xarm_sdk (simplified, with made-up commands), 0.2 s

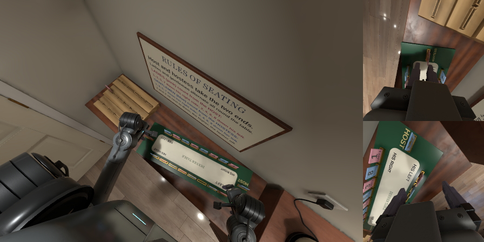R 252 -204 936, 0 0 -100, -69 -73 0, 94. L 271 314 936, 0 -1 -100, 100 5 0, 20. Base. Camera 207 31 1673, 31 20 -93, 55 -84 0
right.set_servo_cartesian([252.0, -204.1, 936.4, 179.8, -0.1, -43.3])
right.set_gripper_position(850)
left.set_servo_cartesian([271.2, 314.2, 935.8, 180.0, 0.6, 92.6])
left.set_gripper_position(181)
base.move(0.0, 0.0, 0.0)

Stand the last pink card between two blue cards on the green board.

right.set_servo_cartesian([251.8, -204.0, 936.5, 179.8, -0.1, -43.3])
left.set_servo_cartesian([288.3, 368.3, 935.3, 179.8, 0.0, 91.3])
